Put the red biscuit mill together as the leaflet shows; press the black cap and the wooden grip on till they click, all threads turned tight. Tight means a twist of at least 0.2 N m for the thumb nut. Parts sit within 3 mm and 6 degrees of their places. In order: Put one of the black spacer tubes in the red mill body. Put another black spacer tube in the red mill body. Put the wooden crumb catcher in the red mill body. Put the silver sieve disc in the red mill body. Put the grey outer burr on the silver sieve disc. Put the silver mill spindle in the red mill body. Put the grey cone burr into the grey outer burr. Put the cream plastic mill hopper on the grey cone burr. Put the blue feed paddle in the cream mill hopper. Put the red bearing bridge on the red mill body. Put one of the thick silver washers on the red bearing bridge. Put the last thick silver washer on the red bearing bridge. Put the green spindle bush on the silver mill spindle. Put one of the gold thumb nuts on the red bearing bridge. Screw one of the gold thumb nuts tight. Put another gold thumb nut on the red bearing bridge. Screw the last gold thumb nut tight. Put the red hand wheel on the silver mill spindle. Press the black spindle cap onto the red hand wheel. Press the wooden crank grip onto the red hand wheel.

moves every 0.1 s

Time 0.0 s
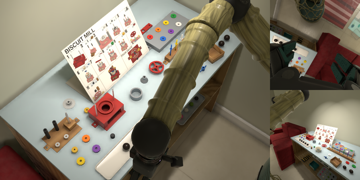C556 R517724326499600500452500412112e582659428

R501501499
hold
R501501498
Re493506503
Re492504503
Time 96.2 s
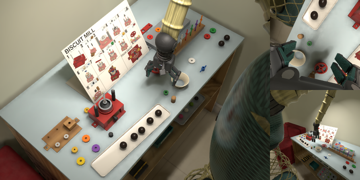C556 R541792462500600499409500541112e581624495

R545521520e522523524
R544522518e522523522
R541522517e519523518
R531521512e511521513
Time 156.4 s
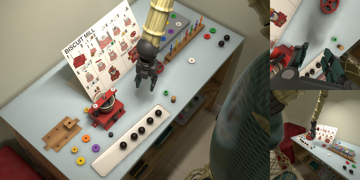C556 R521788451500600500597500476051e563619480

R525513504500481500500e507519519
R527514505500482500500e506518517
R527514505501482500500e503517514
R527514505501482500500e502516512
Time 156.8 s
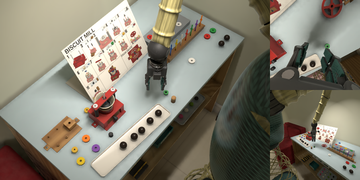C556 R531793453500600500600500500051e567623486

R527514504500482500500e499514508
R527515504500482499500e496513505
R523514504501482499500e492512502
R519514502501484500500e489511499
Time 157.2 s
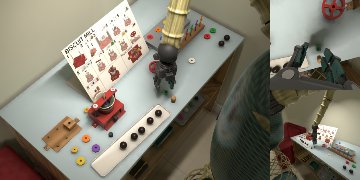C556 R542799457499600500595501531051e570628492

R514516500500491500500e489515500
R509517499500497499500e490517502
R503511498e489511498
R500505497e489503495
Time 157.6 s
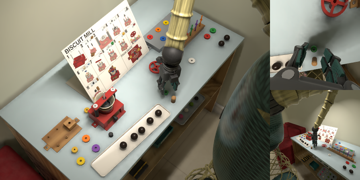C556 R546804457500600499593501536051e570634495

Re492500495
hold
hold
hold
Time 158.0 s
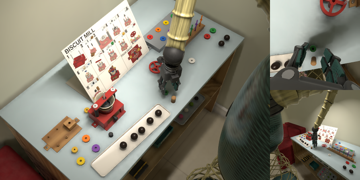C556 R547804458499600499593501536051e565634492

hold
hold
hold
hold
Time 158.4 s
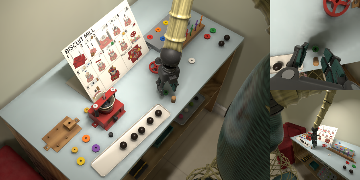C556 R544804456500600500593500536051e563634490

hold
hold
hold
hold
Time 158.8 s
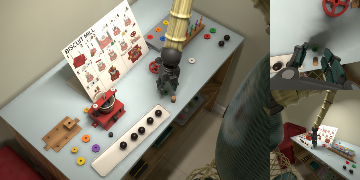C556 R545804457500600500593500536051e565634492

hold
hold
hold
hold
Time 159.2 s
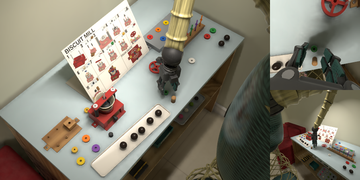C556 R546804457500600500593500536051e565634491

hold
hold
hold
hold
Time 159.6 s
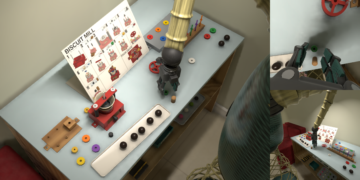C556 R546804457500600500593500536051e563634490

hold
R499500500
R500500500
hold
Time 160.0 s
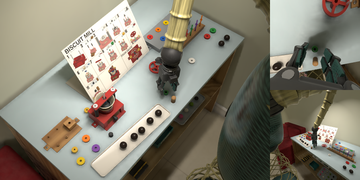C556 R545804457500600500593500536051e563634490

hold
hold
hold
R497501499
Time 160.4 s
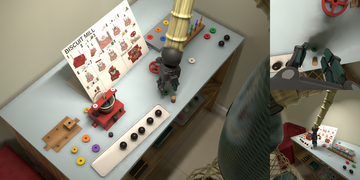C556 R545804457500600500593500536051e563634490

R496501499
hold
hold
hold
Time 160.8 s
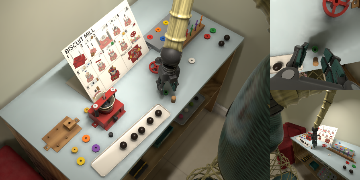C556 R545804457500600500593500536051e563634489

hold
hold
hold
R499509499500500500487
R499517499501500500485
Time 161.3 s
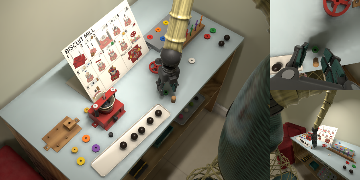C556 R545807457500600500593500536048e562635490

R499521500
R499519500
R500512499
hold
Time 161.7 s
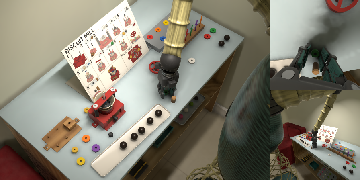C556 R545813457500600500593500536036e562644493

hold
hold
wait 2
R499500500
hold
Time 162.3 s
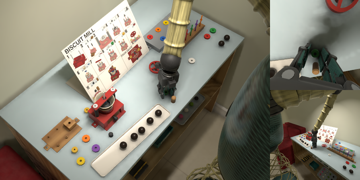C556 R545813457500600500593500536036e562644493

R499501500
hold
hold
R499500499500500500464
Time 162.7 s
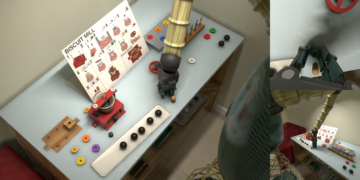C556 R544813457500600500593500536036e562644493

hold
hold
hold
R499494499
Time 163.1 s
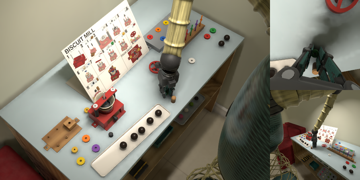C556 R544813457500600500593500536020e562643493

R499481499
R498470499
R496466497
R491468496500500500500
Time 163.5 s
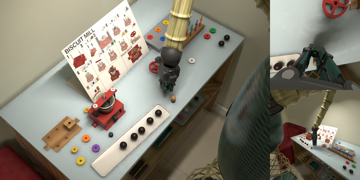C556 R544801457500600500593500536020e563631488

R484474493
R476478490
R467479487e494476476
R460479485e502483488
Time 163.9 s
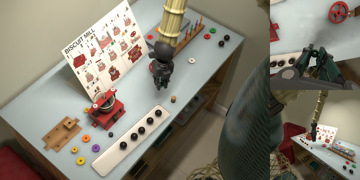C556 R535791453500600500593500536020e556617472

R457480484e513492506
R456480484e520498519
R458480484
R459479483
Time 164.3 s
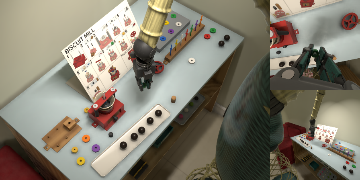C556 R515782446501600501593499536020e555615469

R460478483
R460477483
R460478483
R460478483e503512513
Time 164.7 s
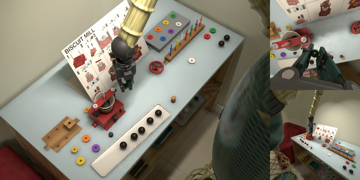C556 R496773438501600501593499536020e555614468

R461478483e498515511
R466480485e492516506
R473484487e487517502
R480494489e486520502
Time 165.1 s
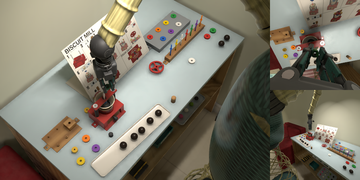C556 R479765432500600501593499536020e553615468

R486507493e485523503
R492511495e487522505
R496507496e492517507
Re496514507
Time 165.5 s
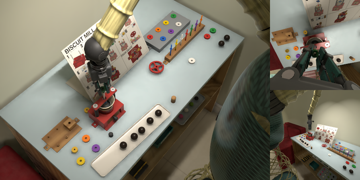C556 R475767430500600500593500536020e550618466

hold
hold
hold
hold
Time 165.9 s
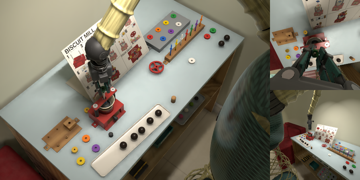C556 R476767430500600500593500536020e550618466

R501502497500500500500
R502501497
hold
hold
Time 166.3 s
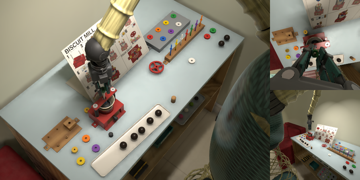C556 R476767430500600500593500536020e550618466

hold
hold
hold
hold
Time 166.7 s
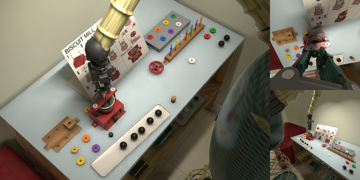C556 R476767430500600500593500536020e550618466

hold
hold
R500503498
R500506499
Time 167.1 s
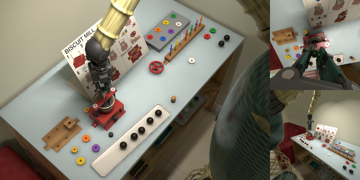C556 R476767430500600500593500536020e550618466

R501507499
R501507499
R501508498
R500508498
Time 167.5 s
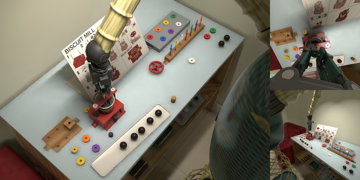C556 R476771430500600500593500536020e549620466

R500505498
hold
hold
hold
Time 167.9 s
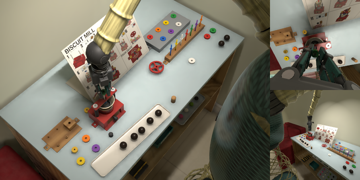C556 R476772430500600500593500536020e548620466

hold
R500509499
R500517499
R501520498
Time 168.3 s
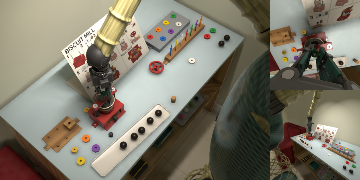C556 R476775430500600500593500536020e546623465

R500517498
R500514498
R501511498
hold
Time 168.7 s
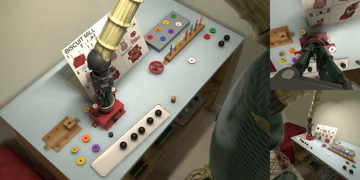C556 R476782430500600500593500536020e543626464

hold
R501501499500500500512
hold
R500501498
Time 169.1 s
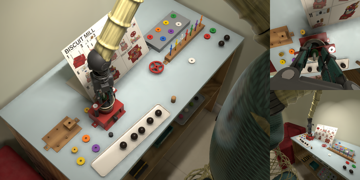C556 R476782430500600500593500536032e543626464

hold
R500499498
R500490498
R500478498
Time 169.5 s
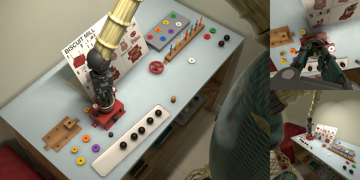C556 R476779430500600500593500536032e544625464

R499466495
R496462491500499500505
R488475482500495500500e499508506
R482494474500491500507e484522500
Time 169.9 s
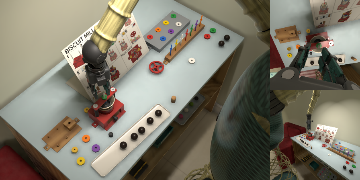C556 R473766425500600500591500540040e548618464

R477511467500489500500e472532493
R474518462500488500505e467538488
R474524460500487500500e465543486
R475526462500488500504e465545484
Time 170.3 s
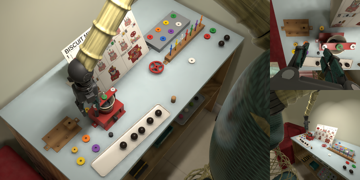C556 R461774410500600500583500556050e537628457

R477530465500489501500e467547484
R477533465500489501500e469550484
R477535466500489501500e471551483
R478535467500489501500e473553483
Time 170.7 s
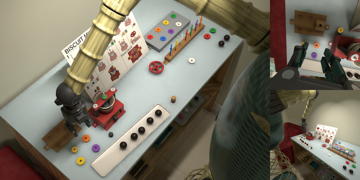C556 R451788395501600500572500569052e524643447

R479535468500489501500e476553483
R481535471500490501500e479551482
R487530480500494501500e485545488
R494524489501497502500e491537496
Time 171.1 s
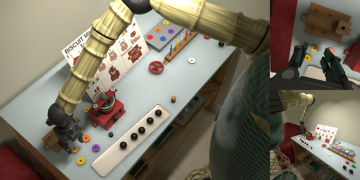C556 R445801385501600500564500577052e516658438

R499513496e495526501
R501505499500500501500e498517503
Re499515505
hold
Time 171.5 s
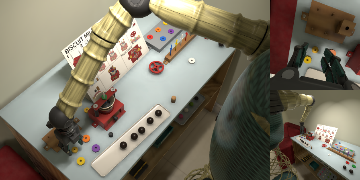C556 R444804384500600500563500578052e515661437

R501502499500500500488
R502510499
R503518499500500500486
R502523498
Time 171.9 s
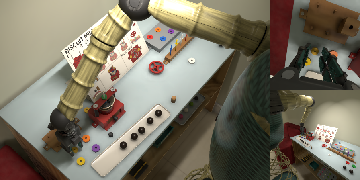C556 R445810385500600500563500578038e514664436

R501522498
R501514499
hold
hold
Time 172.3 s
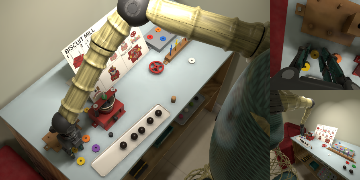C556 R445814385500600500563500578038e513668435

hold
hold
hold
R501500499500500501462
hold
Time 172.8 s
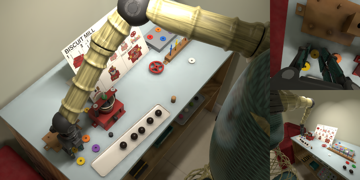C556 R445814384500600500563500577037e513668435

hold
hold
hold
hold
R500492498
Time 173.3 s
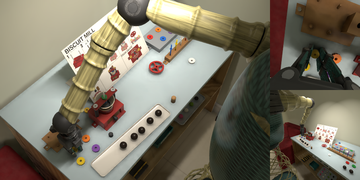C556 R445814385500600500563501577022e513668435

R500478498
R502464501e507488514
R506456506500499500500e511481520
R512456516500497499500e515480527
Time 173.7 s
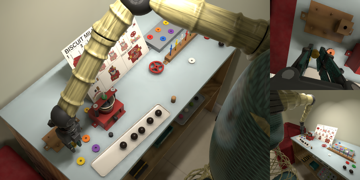C556 R445803385499600500563501578022e516657438

R519460526500494499500e519482535
R523465534500492499500e523484541
R525467537500492499500e525486542
R527470538500492499500e528488543
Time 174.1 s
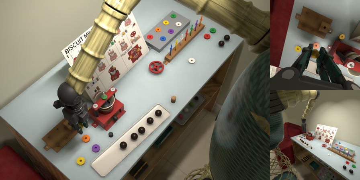C556 R454785399499600500554501584022e527642452

R527472540500491500500e530490542
R526477538501491500500e529495540
R523482533501492499500e524501535
R517492524500494499500e515508526
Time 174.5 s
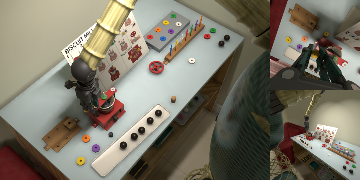C556 R465774415499600500543501590022e540633466

R509504514
R504509505
hold
R501501498501500500500
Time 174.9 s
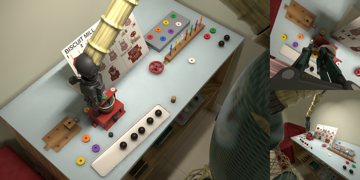C556 R467776420500600499541501591022e542634469

hold
hold
hold
R499502499
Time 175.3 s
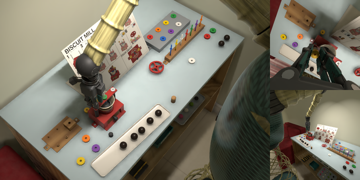C556 R468776420500600500541500591022e542633469

R498502500
R499503500
R500505499
R500506498
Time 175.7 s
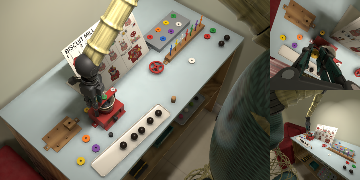C556 R467777420500600500541500591022e542635469

R500506498
R501506498
R501505498
R501506499
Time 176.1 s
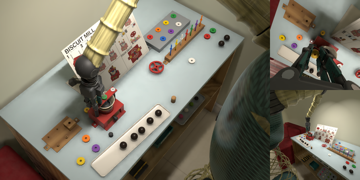C556 R467778420499600500541500591022e541635468

hold
hold
R501498498
R501491498
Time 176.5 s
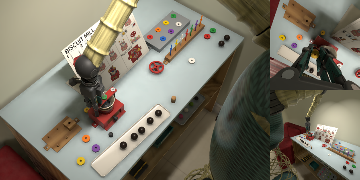C556 R467778420500600500541500591022e541635469

R501491498
hold
R500499499
hold
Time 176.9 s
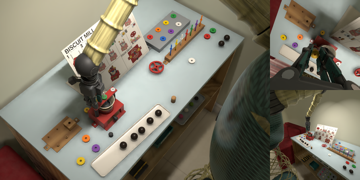C556 R467776420500600500541500591022e542633469

R500501499
R501503498
R500505498
R500506499
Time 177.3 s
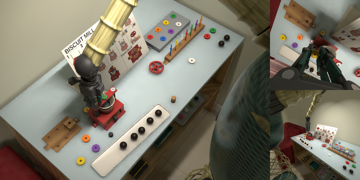C556 R467777420500600500541500591022e541634468

R500506499
R501506499
R501506498e495521507
hold
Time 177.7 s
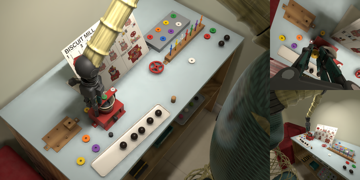C556 R466778420499600500541500591022e541635469

hold
hold
R501497498
R501491498
